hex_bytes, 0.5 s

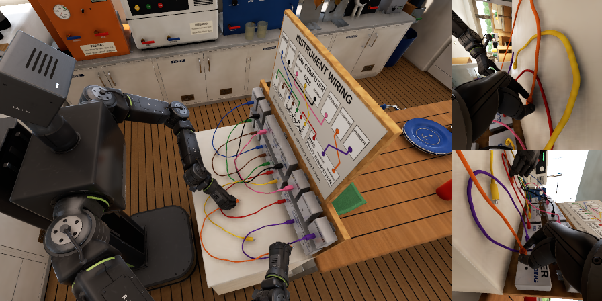R 194 797 152, 63 70 34, -22 -26 94, 2, tips 12 30 104, 13 52 105, 6 38 53, -8 36 47, -18 35 43. L 23 849 343, 65 72 24, -35 0 94, 1, tips 12 -29 104, 13 -49 106, 6 -37 57, -8 -34 51, -17 -34 46. Base. Camera 1661, -1 82 58, 100 1 0

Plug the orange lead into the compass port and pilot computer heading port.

800800800800800800FF28008008008008008008008008008008008008008008004F15005B383A80083DFFF7F68888447E477C8548017FE7D98027F47D57F88067DC800800800
